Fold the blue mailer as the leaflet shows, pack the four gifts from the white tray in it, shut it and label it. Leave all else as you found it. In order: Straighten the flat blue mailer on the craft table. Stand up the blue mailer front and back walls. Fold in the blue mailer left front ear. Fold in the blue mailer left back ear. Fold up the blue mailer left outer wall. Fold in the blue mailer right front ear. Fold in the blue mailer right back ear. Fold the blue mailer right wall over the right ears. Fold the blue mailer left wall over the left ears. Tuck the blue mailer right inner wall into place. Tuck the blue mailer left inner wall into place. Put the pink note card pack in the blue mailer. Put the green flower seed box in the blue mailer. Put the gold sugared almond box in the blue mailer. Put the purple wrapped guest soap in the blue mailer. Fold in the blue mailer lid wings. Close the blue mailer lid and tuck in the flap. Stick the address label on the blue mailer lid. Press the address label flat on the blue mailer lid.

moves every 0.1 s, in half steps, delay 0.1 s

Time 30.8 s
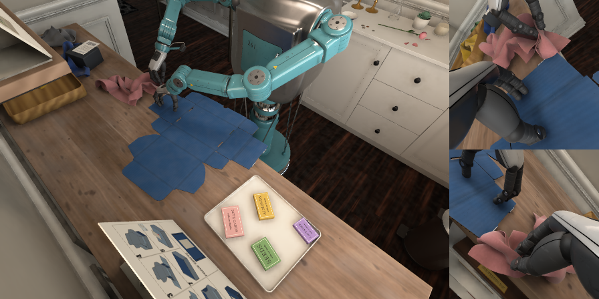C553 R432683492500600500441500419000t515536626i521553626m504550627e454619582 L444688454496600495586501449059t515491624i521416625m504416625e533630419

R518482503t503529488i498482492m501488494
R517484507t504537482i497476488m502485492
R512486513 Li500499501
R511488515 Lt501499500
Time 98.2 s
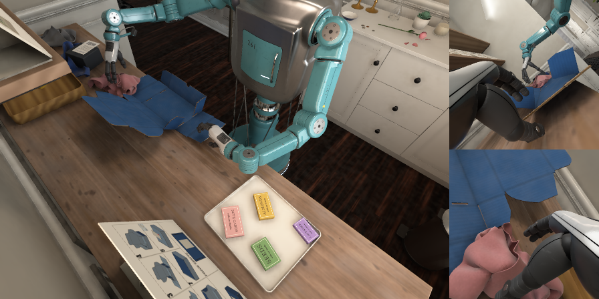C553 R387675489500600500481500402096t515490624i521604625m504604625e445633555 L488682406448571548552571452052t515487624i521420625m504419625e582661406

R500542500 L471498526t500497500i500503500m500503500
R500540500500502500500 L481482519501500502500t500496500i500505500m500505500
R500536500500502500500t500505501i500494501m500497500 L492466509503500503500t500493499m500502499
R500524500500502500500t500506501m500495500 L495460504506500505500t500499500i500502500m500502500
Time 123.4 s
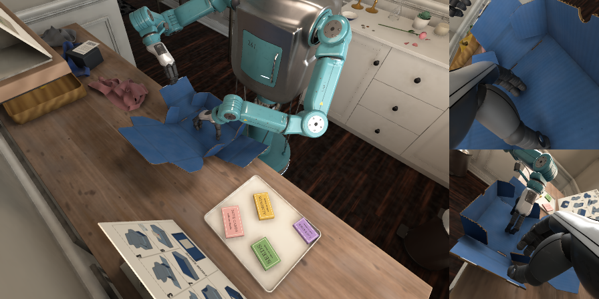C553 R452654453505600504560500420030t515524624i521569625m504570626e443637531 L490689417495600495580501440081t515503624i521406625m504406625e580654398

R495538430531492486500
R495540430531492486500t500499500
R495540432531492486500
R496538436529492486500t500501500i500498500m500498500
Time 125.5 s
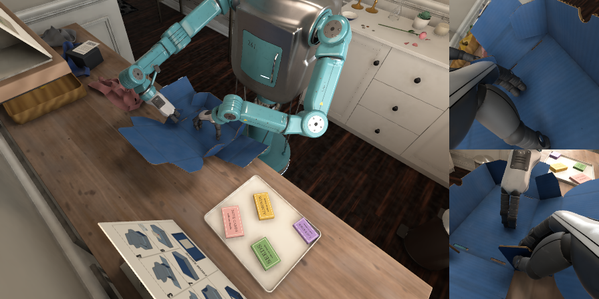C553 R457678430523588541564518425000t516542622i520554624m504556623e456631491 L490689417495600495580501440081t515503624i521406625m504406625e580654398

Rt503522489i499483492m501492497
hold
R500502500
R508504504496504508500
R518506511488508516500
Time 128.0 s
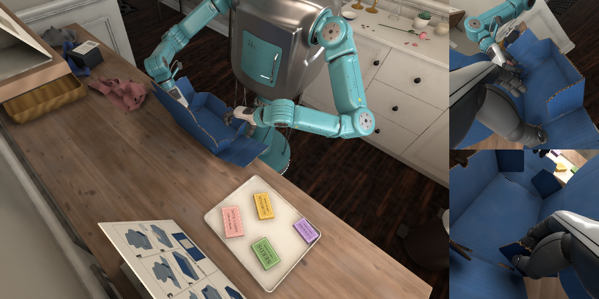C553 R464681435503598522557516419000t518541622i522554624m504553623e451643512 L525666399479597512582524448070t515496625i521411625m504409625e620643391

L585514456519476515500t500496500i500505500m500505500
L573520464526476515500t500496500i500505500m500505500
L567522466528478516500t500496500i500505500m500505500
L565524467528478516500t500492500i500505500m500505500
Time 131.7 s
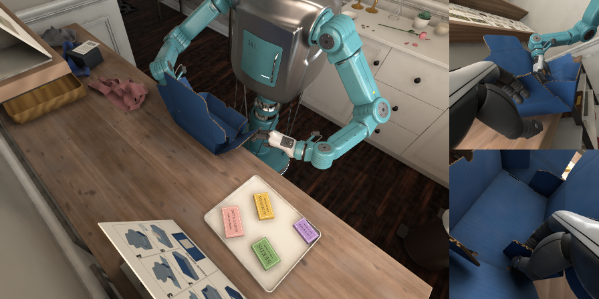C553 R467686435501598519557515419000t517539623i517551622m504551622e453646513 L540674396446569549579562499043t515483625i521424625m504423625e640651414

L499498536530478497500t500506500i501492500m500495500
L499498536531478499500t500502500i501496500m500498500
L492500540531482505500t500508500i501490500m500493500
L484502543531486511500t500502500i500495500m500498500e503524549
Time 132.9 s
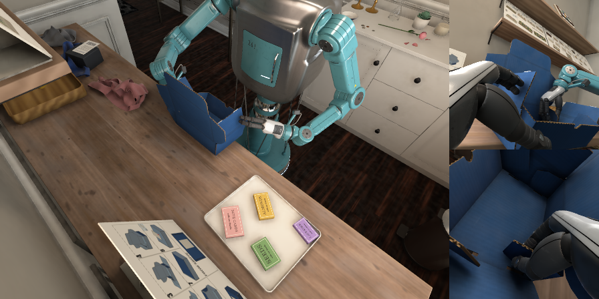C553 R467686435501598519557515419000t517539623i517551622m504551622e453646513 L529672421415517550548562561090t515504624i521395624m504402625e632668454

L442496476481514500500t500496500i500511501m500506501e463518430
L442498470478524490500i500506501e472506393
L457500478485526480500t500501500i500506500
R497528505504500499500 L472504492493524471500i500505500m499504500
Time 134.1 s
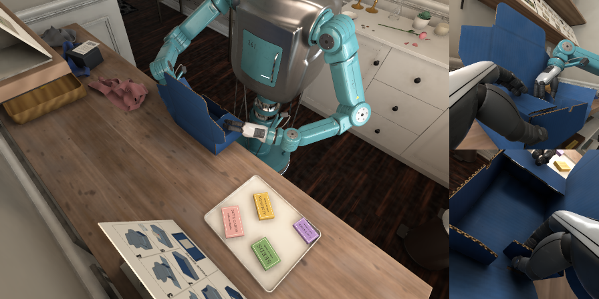C553 R467686435501598519557515419000t517539623i517551622m504551622e453646513 L516675417436538567576547545066t517493625i521414626m506408625e630663422

Lt499491499i500505499m498509499
Lt499490499i500505499m499510499
Lt500488499i500506499m499512499
Lt500486498i500507499m499513499
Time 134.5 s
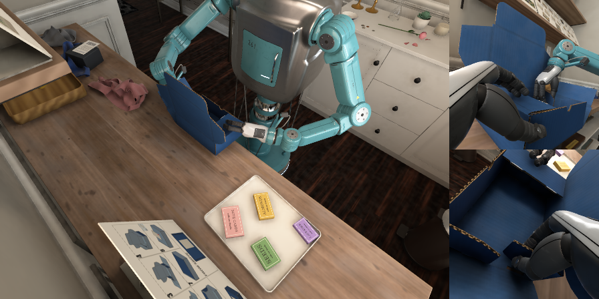C553 R467686435501598519557515419000t517539623i517551622m504551622e453646513 L516675417436538567576547545058t516489625i521421625m505410625e630663422

L498504494494496495500t499488499i500504500
L497502497482492489500t499495500i500497501m499506500
R497528505 L496500499474488485500t498504500i500491501m499501500
L496498499472486484500t498506500i500490500m499500500
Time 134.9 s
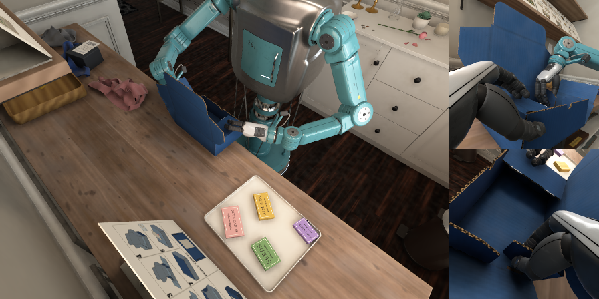C553 R467686435502598519557515419000t517539623i517551622m504551622e453646513 L517675417436546561576548544052t517486625i521423625m505415625e633659418

L496500499474488485500i500494500
L497500499482492489500t498504500m498501500
L498500501487494492500t499501500
L499500503487496492500m498500500e501486485
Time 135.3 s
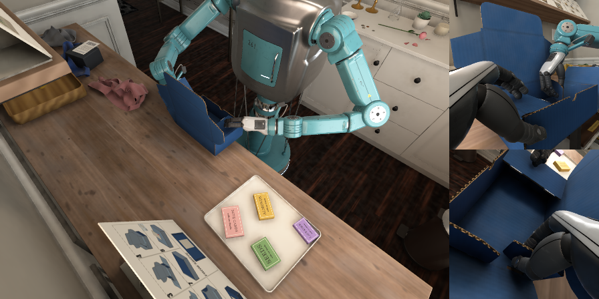C553 R467686435502598519557515419000t517539623i517551622m504551622e453646513 L516675417437561548577548542063t515492625i521415626m505414625e636648406

L496502501491496484500t500495500i500502500m499502500e497512511
L493506498494496475500t500492500i500504500
L493510498498498467500
L491512499497498463500t500492500i500503500m500504500
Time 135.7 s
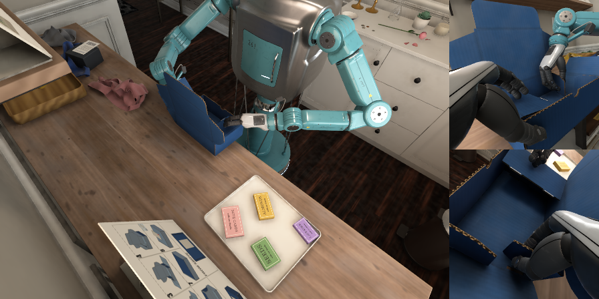C553 R467686435502598519557515419000t517539623i517551622m504551622e453646513 L516675418444571542582540541059t515490625i521418626m505413625e634652409

L495510497499500469500t500496500i500501500m500503500
L506506498501506477500t500499500i500499500
L511504496497516484500t500507500i500492500m499497500
L508504493492526488500t499508500i500494500m499500500
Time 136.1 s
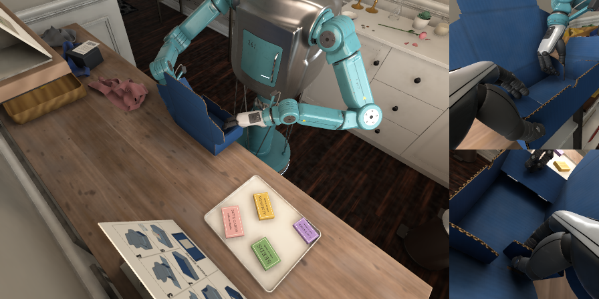C553 R467686435502598519557515419000t517539623i517551622m504551622e453646513 L517676418460581542589524538057t516487625i521418626m505412625e630652405

L506504487489532491500t499508500i500494500m499500500
L506502486487534492500t500506500i500496500m498501500
L506502486485534492500t500507500i500493500m498496500
L503500484484532495500i500495500m498499500
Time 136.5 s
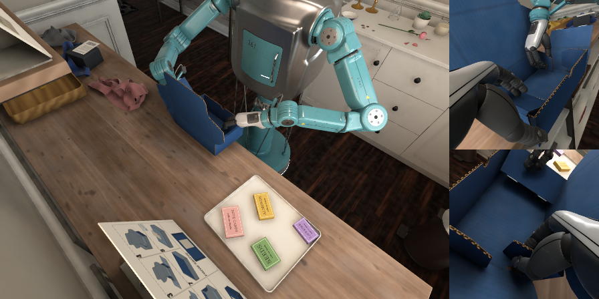C553 R467686435501598519557515419000t517539623i517551622m504551622e453646513 L519677416474587542597521515073t515497625i521410626m505407625e626646397

L500502485482530495500i500496500m498497500
L493502485479530498500t500502500
L491504486479530500500t500499500i500500499m499501500
L492504488479528500500t500494500i500504500m500504500
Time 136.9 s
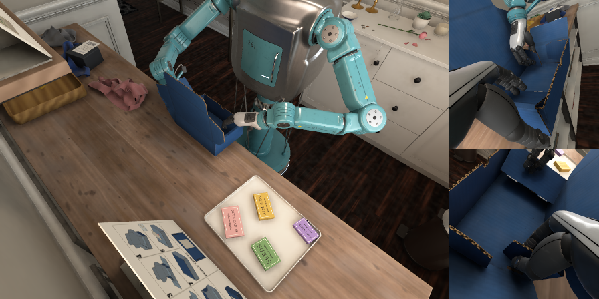C553 R467686435501598519557515419000t517539623i517551622m504551622e453646513 L519677413484593533598520490082t515502625i521405626m504403625e620644393

L492504488477528501500
L490504488477530501500
L489506491482530504500
L487506492487532506500
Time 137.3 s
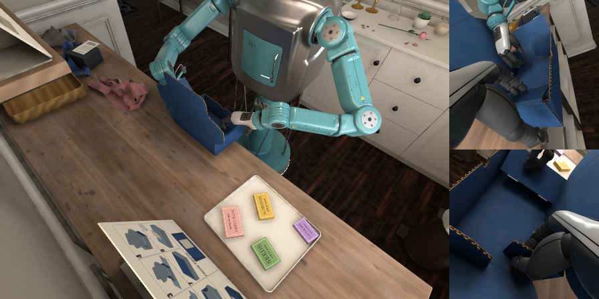C553 R467686435501598519557515419000t517539623i517551622m504551622e453646513 L518677411489597520593518466073t515496625i521409626m505406625e615644391

L487508494490534507500
L486508494492534509500
L486508494492532509500
L486506494490532509500t500497500i500504500m500505500
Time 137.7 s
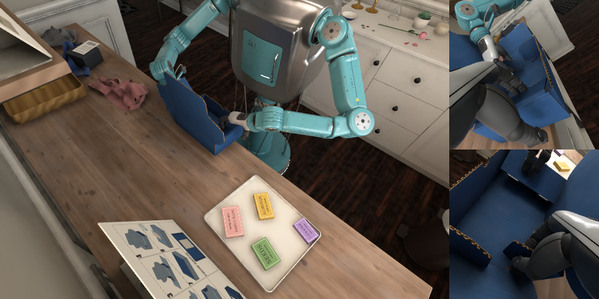C553 R467686435501598519557515419000t517539623i517551622m504551622e453646513 L516678409487598516580520444072t515495625i521409626m504406625e609645390

L488506495492526507500m500504500
L492504496497512503500t500496500i500504500m500504500
L497504497t500496500i500504500m500503500
Lt500496500i500505500m500503500
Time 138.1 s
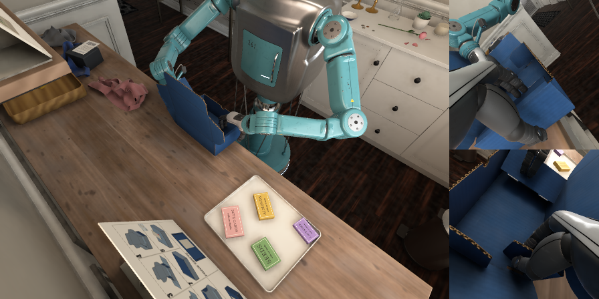C553 R467686435501598519557515419000t517539623i517551622m504551621e453646513 L514679409484598514570521432066t515492625i521412626m504411625e606645390

Lt500497500m500504500
Lt500497500i500505500m500504500
Lt500497500i500506500m500504500
Lt500497500m500504500
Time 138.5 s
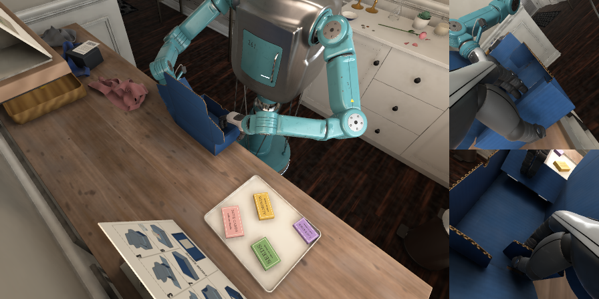C553 R467686435501598519557515419000t517539623i517551622m504551622e453646513 L514679409484598514570521432059t515488625i521414626m504413625e606645390

Lt500497500i500506500m500505500
Lt500497500i499506500
Lt500497499i499506499m500505499
Lt500497499i500506499m500505499
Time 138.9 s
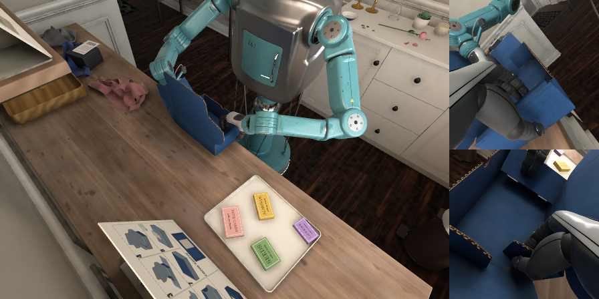C553 R467686435501598519557515419000t517539623i517551622m504551622e453646513 L514679409484598514570521432053t515485625i521417626m504416625e606645390

Lt500503500i500502500m500503500
Lm500503500
Li500502500
L496506495496500495500t500496500i500501500m499500500
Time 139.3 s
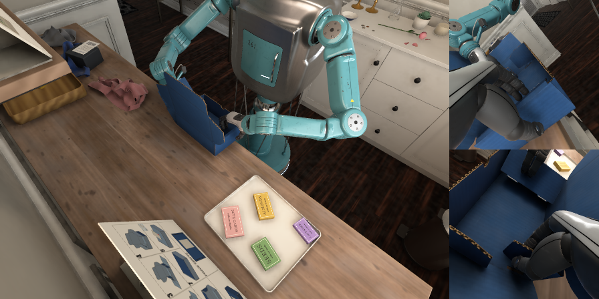C553 R467686435501598519557515419000t517539623i517551622m504551621e453646513 L514679409484598514570521432053t515486625i521418625m504418625e606645390

L491514492489502487500m499500500
L487520492484502482500t500491500i500500501m499500500
L488520495482500483500t500499500i500502500m500501500
L496516501488500487500t500496499i500506500m501503500
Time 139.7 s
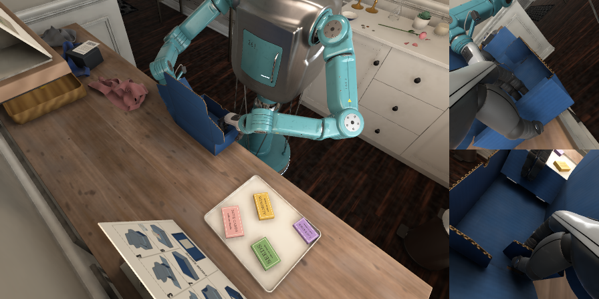C553 R467686435501598519557515419000t517539623i517551622m504551622e453646513 L513681408493600506571509430048t515480625i521417626m503417625e600644388

L509512503496500495500
L514510506t500496499i500506500m500504500
L509504503t500497500
L504498499t500497500i500505500m500503500
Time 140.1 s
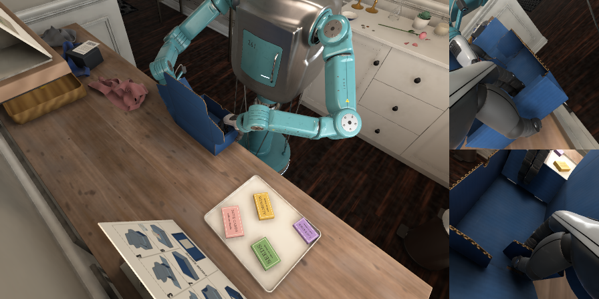C553 R467686435501598519557515419000t517539623i517551622m504551621e453646513 L515683409497600503571505430041t515477624i521421626m504420625e601645388

L501496496499500498500t500497500i500505500m500503500
L501496496t500497499i500506499m500503499
Li500506499m500504499
Lt500498500i500506499
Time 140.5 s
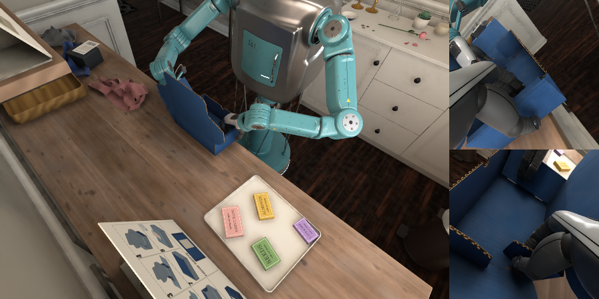C553 R467686435501598519557515419000t517539623i517551622m504551621e453646513 L515682408497600503572504430035t516474623i521423626m504422625e601644388

hold
Lm500502500
Lt500499500i500505499m500503500
Lt500498500
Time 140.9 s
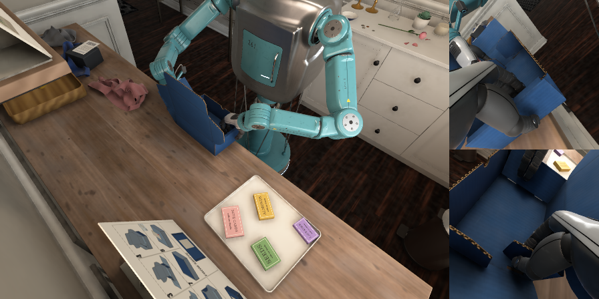C553 R467686435501598519557515419000t517539623i517551622m504551621e453646513 L515682408497600503572504430033t516472624i521425625m504424625e601644388

Li500505500
Li500505500m500503500
Lt500499500i500505500
Lt500498499i500506499m500503499
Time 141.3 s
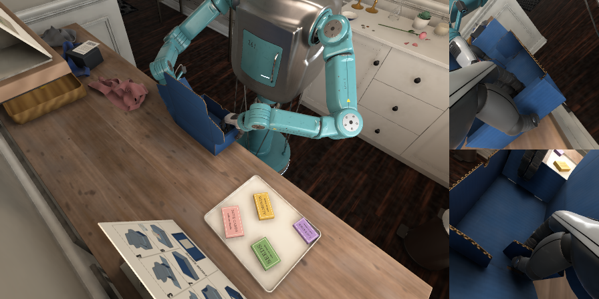C553 R467686435501598519557515419000t517539623i517551622m504551621e453646513 L515682408497600503572504430029t516471623i521426626m504425625e601644388

Lm500503499
Lt500498500
Lm500503500
hold
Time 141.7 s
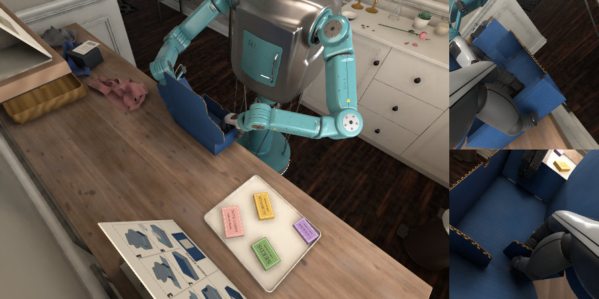C553 R467686435501598519557515419000t517539623i517551622m504551621e453646513 L515682408497600503572504430026t516469623i521428625m504427625e601644388

Li500505499
Lt500499499i500506499m500503499
Lt500497499m500503499
Lt500497499i499507499m500504499
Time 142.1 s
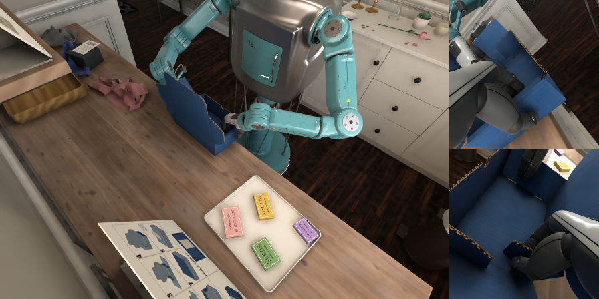C553 R467686435501598519557515419000t517539623i517551622m504551621e453646513 L515682408497600503572504430024t516468623i522429625m504428625e601644388

Lt500496499
Lt500495499i499507499
Lt500494499i500507499m500503500
Lt500493498i500508498m500504499
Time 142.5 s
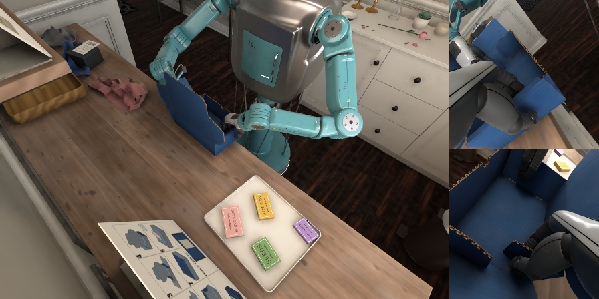C553 R467686435501598519557515419000t517539623i517551622m504551621e453646513 L515682408498600503572504430020t516466623i521431625m504430625e601644388

Lt500492498i500509498
Lt501491497i500509498m500504499
Lt501490497i500509498
Lt501489497i500509498m500504500
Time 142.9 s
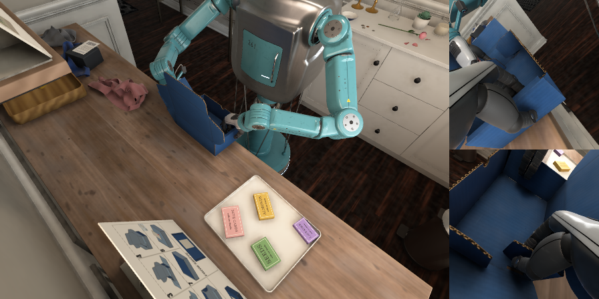C553 R467686435501598519557515419000t517539623i517551622m504551621e453646513 L515682408497600502572504430015t516464622i521434625m504433624e602644388

Lt501488496i499509497m500504499
Lt501486495i499510497
Lt501485495i499510497m501504499
Lt501484494i500510497
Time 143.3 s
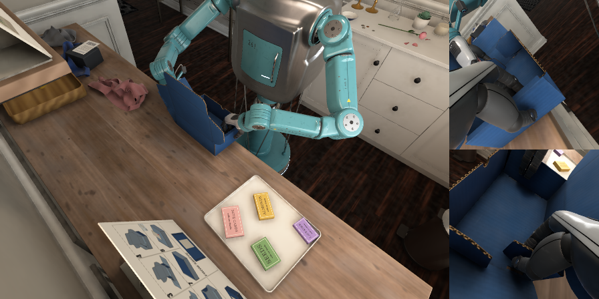C553 R467686435502598519557515419000t517539623i517551622m504551621e453646514 L515682408497600502572504430011t516463622i521437624m504436624e602644388

Lt501483494i500510497m500504499
Lt501482493i500511497m500504499
Lt501481492i499512496
Lt502480492i499513496m500505499
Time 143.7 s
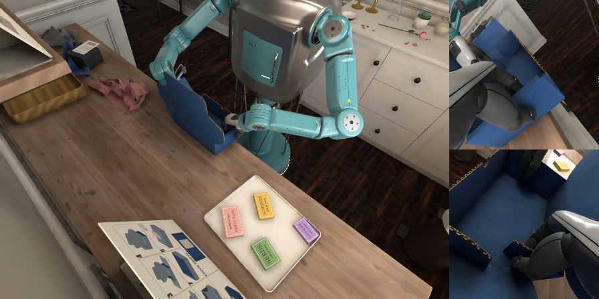C553 R467686435502598519557515419000t517539623i517551622m504551621e453646513 L515682408497600502572504430009t516462623i521438625m504437624e602644388

Lt502479491i499514495m500506498
Lt502477490i499515495m500506498
Lt502476490m500506498
Lt502475489i499515495m500506498
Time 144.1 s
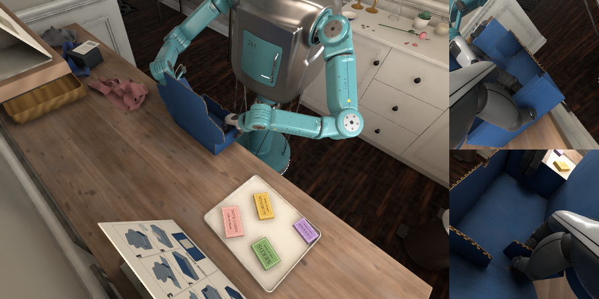C553 R467686435501598519557515419000t517539623i517551622m504551621e453646513 L516682408498600502572503430004t516460622i521441624m504440624e602644388

Rt502523490i502487495m500497499 Lt502475488i500514494m500505498
R499524504501498502500t501511496i501494498m500499500 L492502502i500515494
R501516504496498508500t500499500i501500500m500501500 L492504502t502474487
R501510502492496513500i500501500 L494504502
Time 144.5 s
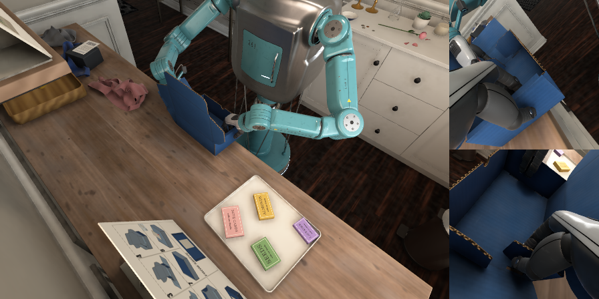C553 R467686435499598517557515419000t517538623i517551622m504551622e453646515 L515682408497600503572504430003t517460622i522441624m504440624e602644388

R504500499489496512500t500502500i500500499 Li498515494
R504478499484498516500t500501500i499500500
R504456501478500522500t500500499i499502500m500502500
R505442503478500522500t500492499i500511501m500510501
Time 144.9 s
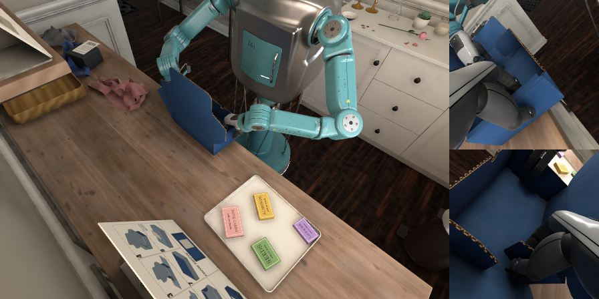C553 R467682435486599505556512418002t516536623i517553623m504552622e451646519 L515682408497600503572504430003t516459622i521441624m504440624e602644388

R503440503482500516500t499493500i501511502m500508502
R499436498499500503500i502508502m500507502
R498432494515500487500t499499502i503505502m500504503
R523448474512500479500t499501501i503503501m500503502
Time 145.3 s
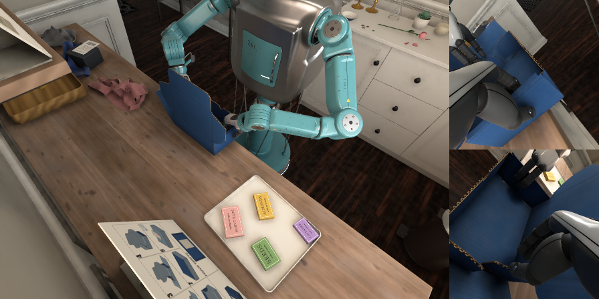C553 R467668434483599503556512418019t515529624i519564625m504562624e449642517 L515682408497600503572504430003t516459622i521441625m504440624e602644388

R555474449500502479500t500508498i502498499m500499500
R577490433490504480500t500504500i501498500m500497500
R583496430486506483500t500504500i501497500m500495500
R580498428484506484500t500501501
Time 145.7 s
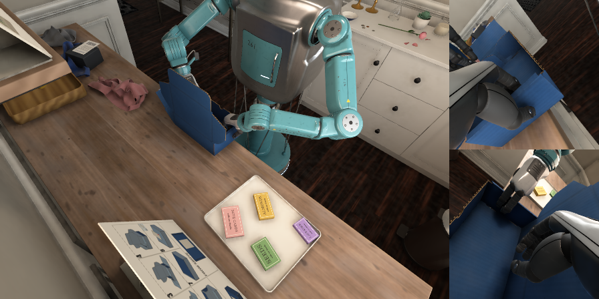C553 R482665422497600499555501416012t515534624i521563625m504560625e454643506 L515682408497600503572504430003t516459622i521441625m504440624e602644388

R580496428484506484500t500503500i500497500m500496500
R572498429489504487500i500497500
R560502431t500502500i500497500
R547512437i500497500
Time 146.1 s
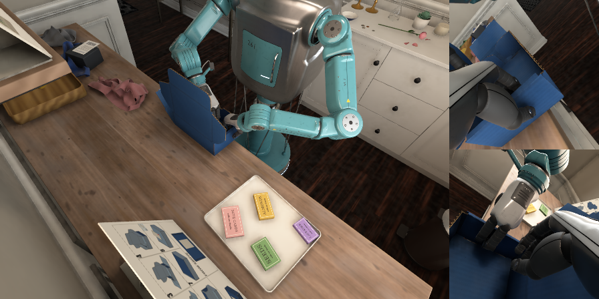C553 R497664407506600492552490415006t515537624i521559625m504556625e463645494 L515682408497600503572504430003t516459622i521441625m504440624e602644388

R538522448t500501500i499500500m500499500 L500504500
R523520467t500499500i500501500m500501500
R510510486t500501500i500501500m500499500
Rt500506498i500496499m500498499
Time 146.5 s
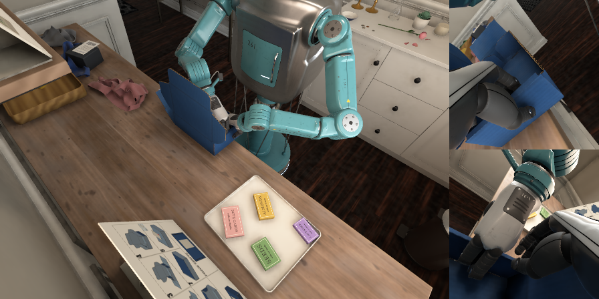C553 R503667399506600492552490415006t515537624i521559625m504556625e469644488 L515682408497600503572504430003t516459622i521441625m504440624e601644388

Rt501512496i500492498m500496498
Rt501512495i500492497m500496498
Rt501507497i500495498
Rt499493503i500502502m500504502
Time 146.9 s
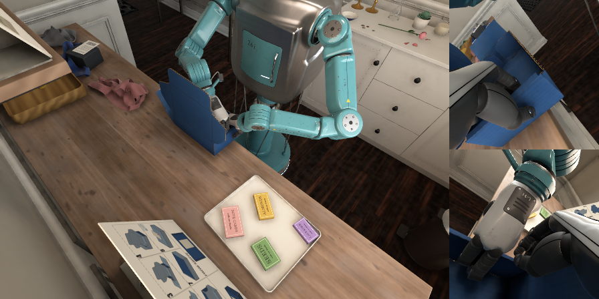C553 R503667399506599491552490415000t516545621i521554624m504552623e469644488 L515682408497600503572504430003t516459622i521441625m504440624e601644388

R496506501t500496502i500502501m500503501
R495514504t500493502i500502501m500504501
R494520506
R495524504t500497501i500500501m500501501
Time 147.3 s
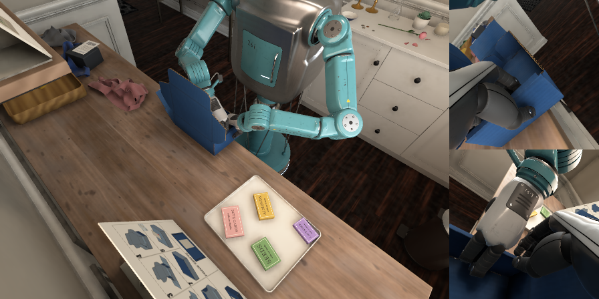C553 R502670400506599492552490415004t515538624i521557625m504556625e468645489 L515682408497600503572504430003t516459622i521441625m504440624e602644388

R496524501
R495530504 Lt502478490i499515494m501505499
R495534504i500501500 Lt501490496i500507498m500502500
Lt500501500i501500500m500500499
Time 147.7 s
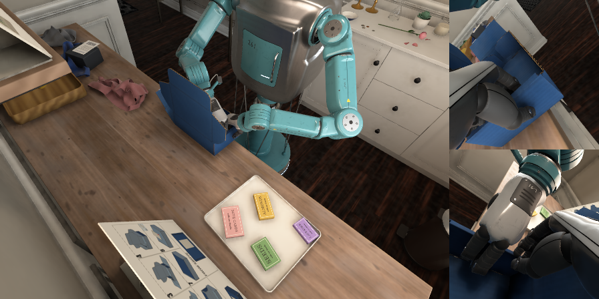C553 R502670400507599489552487415003t515537624i521555625m504555625e468646490 L515682408497600503572504430004t516459622i521440625m504440624e601644388

R495534504 Li500499500m500499500
Ri500502501m500502501
Ri500503501
Rm500503502 Lt500499500
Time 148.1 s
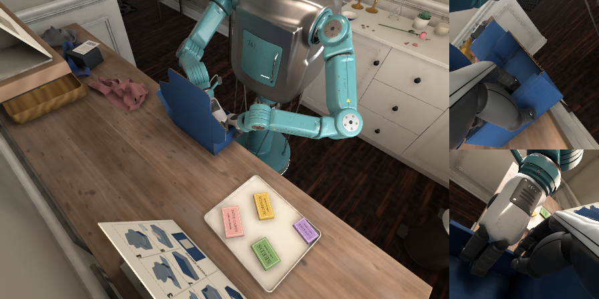C553 R502671400507599489552487416003t515537625i521555625m504555624e469646490 L515683408497600503572504430007t516461623i521438625m504438624e601644388

R495518504 Lm500500499
R498496501i500503502 Lt501500499i500500499m500499499
R499478498m500503502 Lt500509500i500493500m499493500
R501466497m500502501 Lt500513501i500491500m500491501
R502472499i500498499m500499499 Lt499512502m500494501
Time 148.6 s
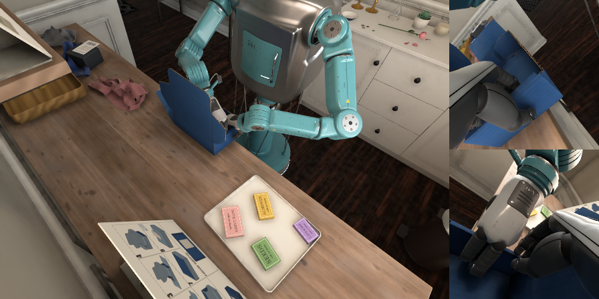C553 R502668400506599491552490415006t515537625i521558626m504558627e468644489 L515683408498600503572504430016t516465623i521435625m504434624e601644388

R500488500 L500500500i500499501m501499501
Lt500502501m500502501
R500500500
hold
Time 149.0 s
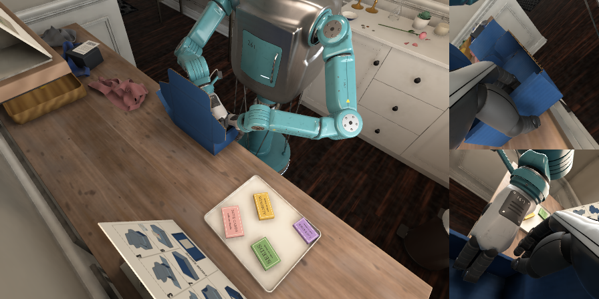C553 R502665400506599491552490415005t515537625i521556625m504557625e468643488 L515683408497600503572504430028t515474624i521431626m504431625e602644388

hold
hold
L503500501
R501500502
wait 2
